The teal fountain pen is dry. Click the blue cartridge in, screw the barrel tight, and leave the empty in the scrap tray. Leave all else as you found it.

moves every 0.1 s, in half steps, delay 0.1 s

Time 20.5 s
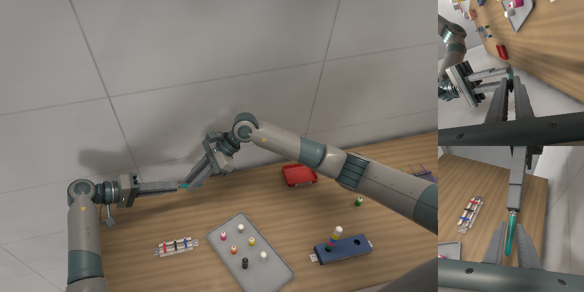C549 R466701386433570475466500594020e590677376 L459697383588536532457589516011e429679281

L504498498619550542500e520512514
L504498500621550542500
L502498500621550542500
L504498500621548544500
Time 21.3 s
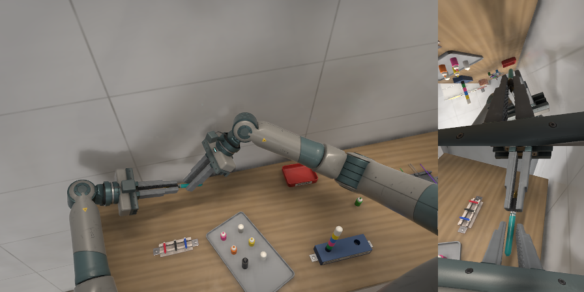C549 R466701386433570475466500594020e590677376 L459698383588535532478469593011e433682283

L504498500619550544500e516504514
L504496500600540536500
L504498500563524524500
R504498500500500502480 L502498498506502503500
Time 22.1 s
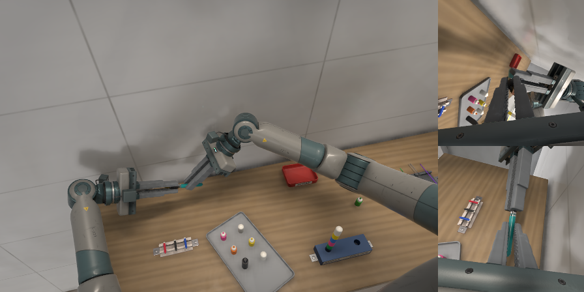C549 R466701386432569475466500594011e590677376 L459698383588536532507424565011e434683284

L502496498381450456500e494492505
R504498500 L502496498381450456500
L502498498379450456500
L502498498379452456500
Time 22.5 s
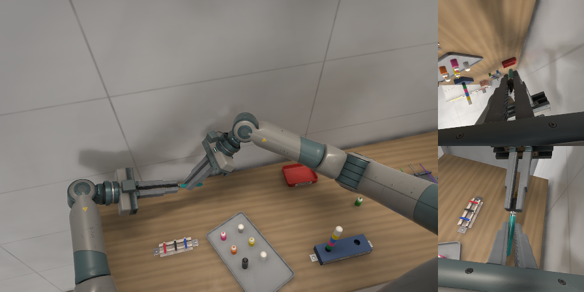C549 R466701386432569475465500594011e590677376 L459698383588536532471485595011e433682283

L502498498379452456500
L502496498381452456500
L502496498381450458500e492492501
L502496498379450456500
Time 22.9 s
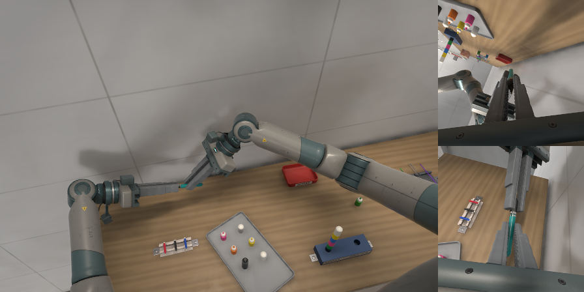C549 R466701386432569475466500594011e590677376 L459698383588536532452556568011e431680282

L502496498379450456500
L502498498379452456500
L502498498381452456500
L502496498381452456500
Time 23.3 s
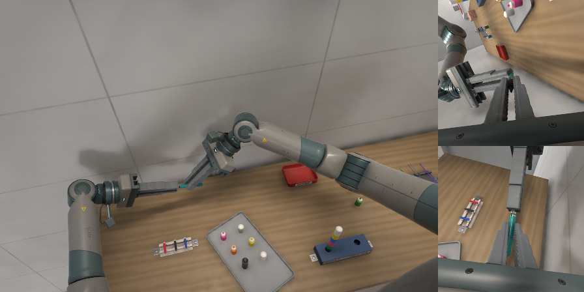C549 R466701386432569475466500594011e590677376 L459698383588536532462593499011e429678281

L502496498379450456500
L502496498379452458500e490486503
L502496498379452456500
L502496498381452456500
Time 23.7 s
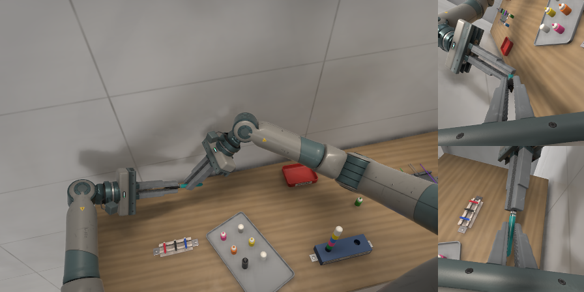C549 R466701386432569475466500594011e590677376 L459698383588536532495573432011e426676280

L502498498379450456500
R504498500 L502496498379450458500
R506500499 L502496498379452456500
R508500501 L502496500381452456500
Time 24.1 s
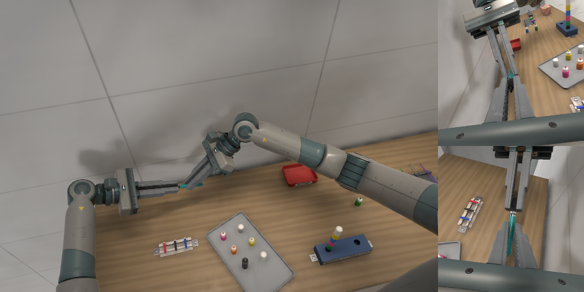C549 R466701386432569475465500594011e590677376 L459698383588536532531509405011e424674279

R510502501 L502496498381452456500e492484505
R510500503 L500496498381450458500
R510502503 L500496498379450456500
R510502503 L498496498400460464500
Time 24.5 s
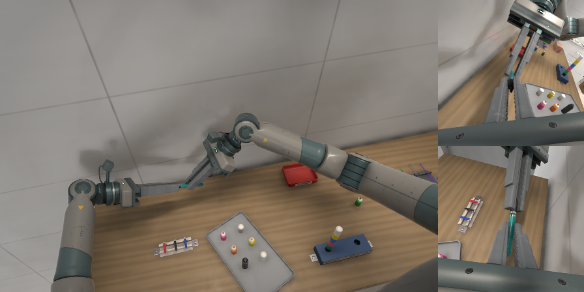C549 R467701386432569475466500594011e591677376 L459698383588536532548440436011e422671278

L498496498437474476500
hold
R508500501
hold
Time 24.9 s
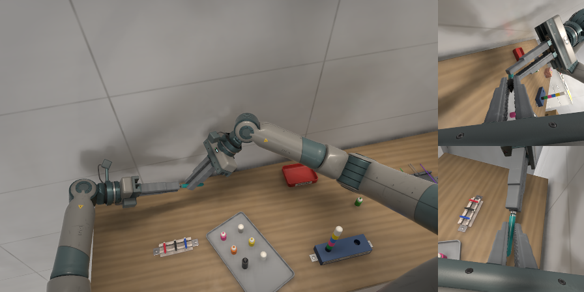C549 R467702386432569475466500594011e591677376 L460698383588536532544413479011e420668278

hold
R504498500500500500510
R498496498500500500509 L496494496508504503500
R496494496500500500500 L500496498540516514500
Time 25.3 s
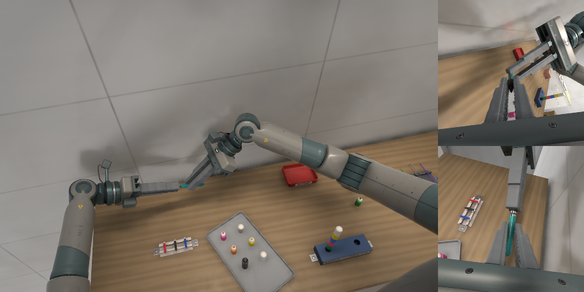C549 R467702386432569475466500594021e591677376 L459698383588536532543412480011e420668278

R496494496 L504498498577532528500
L504498500605542540500
L504498500617548542500
L504498500619548544500e521522512
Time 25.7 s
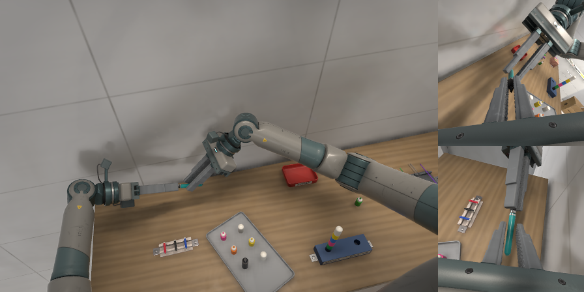C549 R466701386432569475466500594020e590677376 L459698383588536532548431445011e421670278

L504498498621550544500
L502498498621548544500
L502498498621548544500
L504498500619548544500
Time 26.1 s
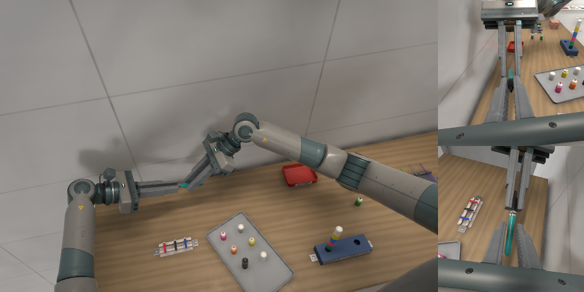C549 R467701386432569475466500594020e590677376 L459698383588536532535498406011e424673279

L504498500619550544500
L504496500621550544500
L502498498621550544500e520516514
L502498498621548544500
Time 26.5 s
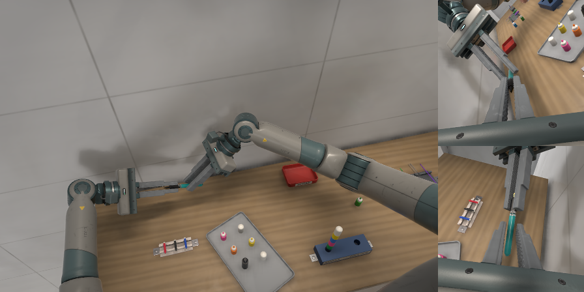C549 R466701386432569475466500594020e590677376 L459698383588536532501565424011e426675280

L502498498621548544500
L502496500619548544500
L504496500619550544500
L504498500619550544500
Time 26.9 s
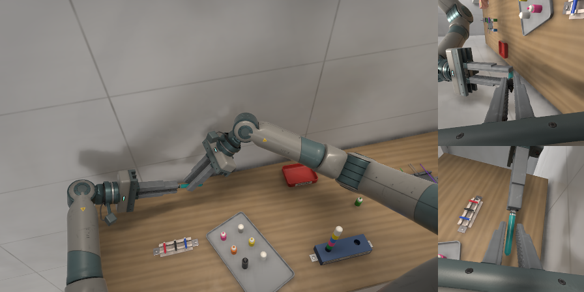C549 R466701386432569475466500594020e590677376 L459698383588536532466593488011e428678280

L504498500621550544500
L502498498621550544500e518512514
L502498498621550544500
L504498498621550544500
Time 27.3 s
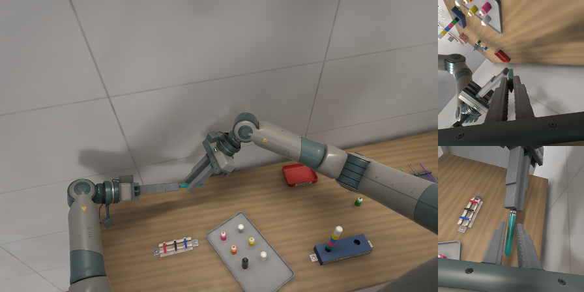C549 R466701386432569475466500594020e590677376 L459698383588536532452565559011e430680282

L504496500619550544500
L504496500619550544500
L502496500621548544500
L502498498621550544500
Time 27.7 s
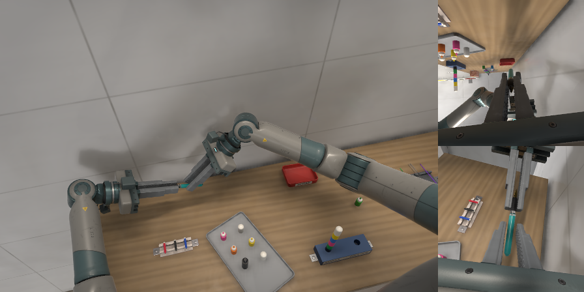C549 R466701386432569475466500594020e590677376 L459698383588536532467497594011e432681283

L502498498621550544500
L504498498619550544500e514506515
L504498500613546541500
L504498500581534530500
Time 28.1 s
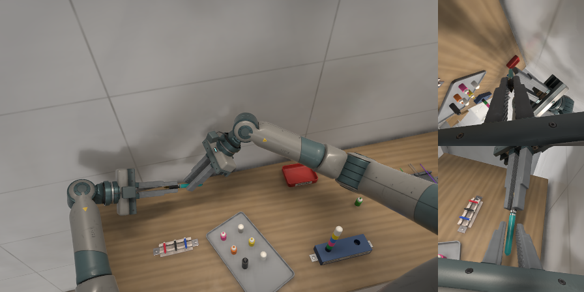C549 R466701386432569475466500594020e590677376 L459698383588536532502431572011e434682283

R504498498500500500480 L502498498538516514500
L502496498477490492500
L502498498427470473500
L502498498396458462500
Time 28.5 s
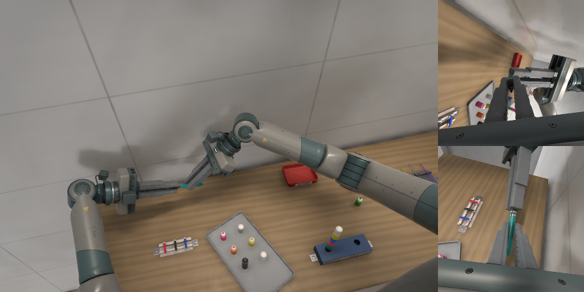C549 R467701386432569475466500594011e590677376 L459698383588536532518414548011e435683284

R502498500 L502496500385452457500e494492505
L502496500381452458500
L502496500381450456500
L502496498379450456500
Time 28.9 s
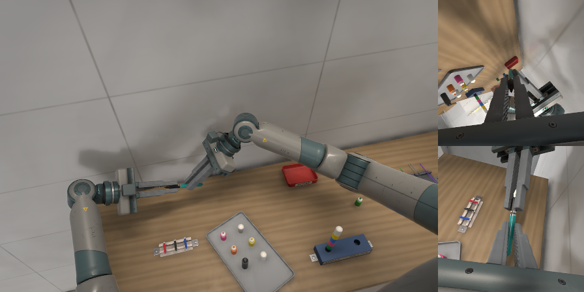C549 R466701386432569475466500594011e590677376 L459698383588536532484459590011e433682283

L504498498379450456500
L502496498381452456500e494492503
L504498498381452456500
L504496500381452458500
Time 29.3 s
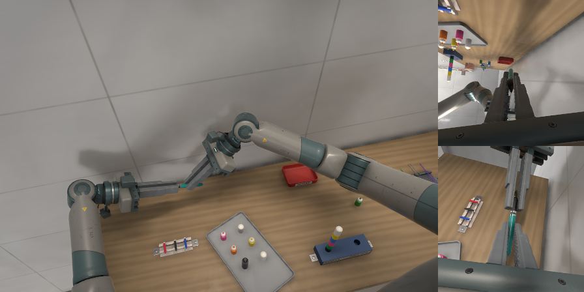C549 R467701386432569475466500594011e590677376 L459698383588536532456532584011e431681282

L504496500379452458500
L504496498379450456500
L504498498379450456500
L502498498379450456500
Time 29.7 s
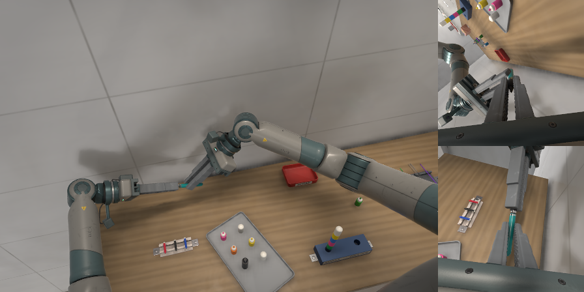C549 R467701386432569475466500594011e590677376 L459697383588536532455585528011e429679281

L502498498381452456500e492488505
L502496498381452456500
R504498500 L504498498379452456500
L504496498379452456500
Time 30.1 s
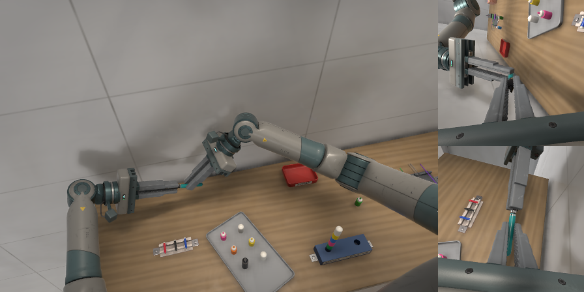C549 R467701386432569475466500594011e590677376 L459698383588536532482587454011e427677280

L504496500379452456500
L502496498379452458500e492486503
L502498498379450458500
R504500500 L502498498379450458500
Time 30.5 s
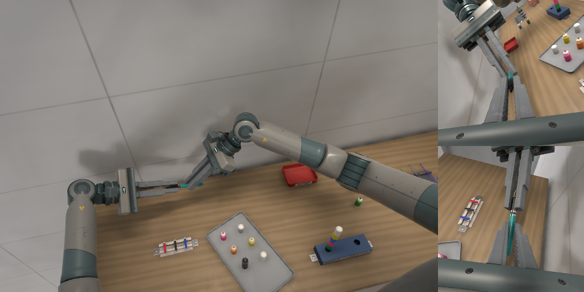C549 R467701386432569475466500594011e590677376 L459698383588536532519536409011e425675280

R506500499 L502498498381450456500
R508500501 L502496498381452456500
R510500501 L502496498381452456500
R510502503 L502496498379452456500
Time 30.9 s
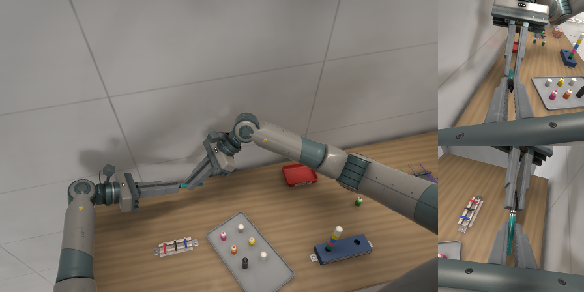C549 R467702386432569475466500594011e591677376 L459698383588536532545463419011e423672279

R510502503 L500496498385454459500
L498496498419466470500
L498494498456482484500
hold
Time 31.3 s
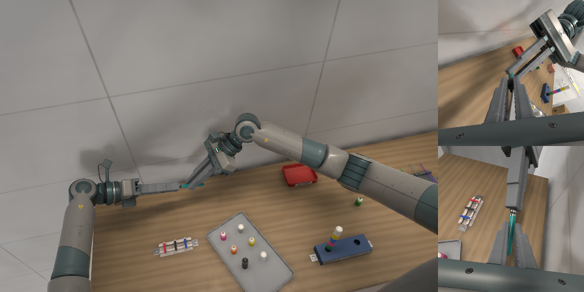C549 R467702386432569475466500594011e591677376 L460698383588536532545415472011e420669278

hold
hold
hold
R502498498502500498510
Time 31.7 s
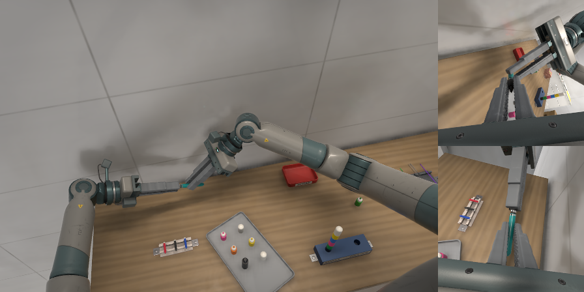C549 R467702386432569475466500594011e591677376 L460698383588536532544412480011e420668278

R498498498502500498509 L496496496508502501500
R496496496500500500500 L498496496540516514500
L502498498577532528500e517520508
L504498500605544540500
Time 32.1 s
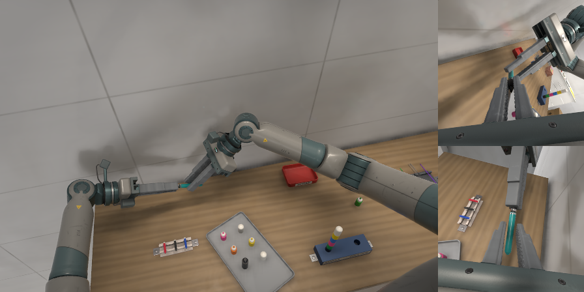C549 R467702386432569475466500594020e591677376 L459698383588536532546417468011e420668278

L504498500617548542500
L504498498619548542500
L504498498621548544500
L504498498621548544500
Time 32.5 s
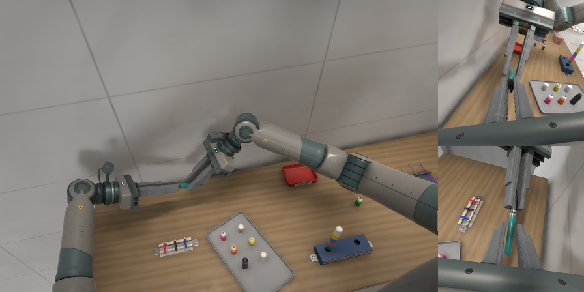C549 R467702386432569475466500594020e591677376 L459698383588536532543470415011e423672279

L502498500621548544500
L502498500619550544500
L504498500619550544500
L504496500621550544500e522516514
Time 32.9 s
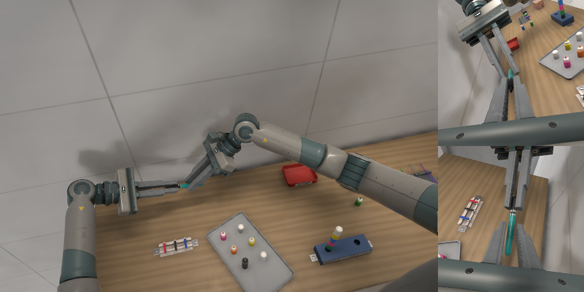C549 R467702386432569475466500594020e590677376 L459698383588536532515542411011e425675279

L502498498621548544500
L502498498621548544500
L504498498621548544500
L504496500621550544500
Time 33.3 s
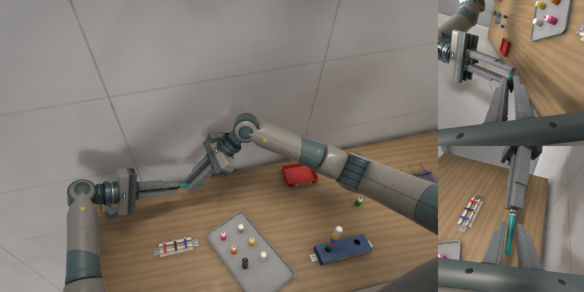C549 R467702386432569475466500594020e591677376 L459698383588536532478589461011e427677280

L504496500619550544500
L502498500619550544500
L502498500619550544500
L502498498621550544500e520512514
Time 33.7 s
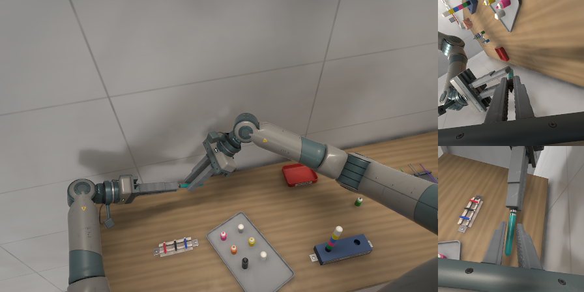C549 R467702386432569475466500594020e591677376 L459698383588536532454582534011e429679281

L504498498621550544500
L504498498621550542500
L504498500621550544500
L502496500619548544500
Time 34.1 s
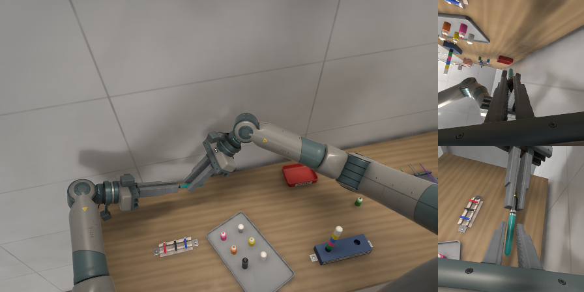C549 R467702386432569475466500594020e591677376 L459698383588536532458525587011e432681282

L502496500621548544500
L502496498619550544500
L504498498621550544500
L504498498619550544500e516506514
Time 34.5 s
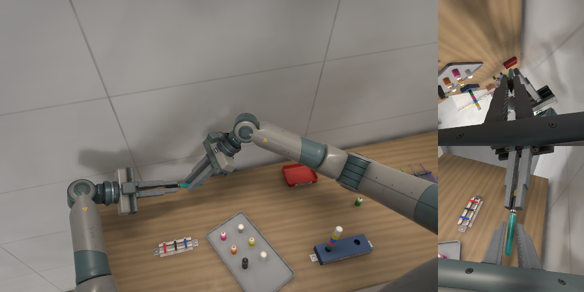C549 R467702386432569475466500594020e591677376 L459698383588536532487453587011e433682283

L504498500615546541500
L504498500581534530500
R504496500500500500480 L502498498538516514500
L502498498477490492500
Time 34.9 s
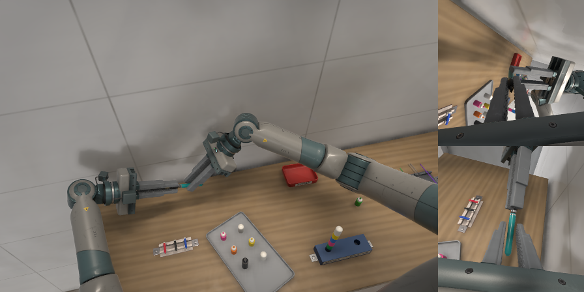C549 R467702386432569475466500594020e591677376 L459698383588536532519413545011e435683284

L502498498427470475500
L502498498396458462500
L502498498383452458500
L502498500381452458500
